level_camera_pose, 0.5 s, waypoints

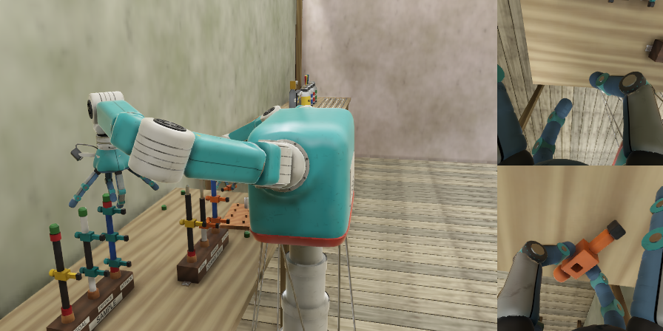R -98 674 1982, 0 100 0, -63 0 78, 16, tips 0 -16 123, 87 0 116, 0 14 123, -87 0 116. L -311 362 985, 0 100 0, -55 0 83, 30, tips 0 22 123, 96 0 109, 0 -22 123, -96 0 108. Base. Camera 728, -1 28 96, 100 2 0
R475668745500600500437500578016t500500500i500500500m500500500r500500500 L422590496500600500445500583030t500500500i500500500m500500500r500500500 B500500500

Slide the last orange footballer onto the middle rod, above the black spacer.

R473648728500600500414500550001t500509495i492500505m500488494r509500504 L422590496499600501445499583031
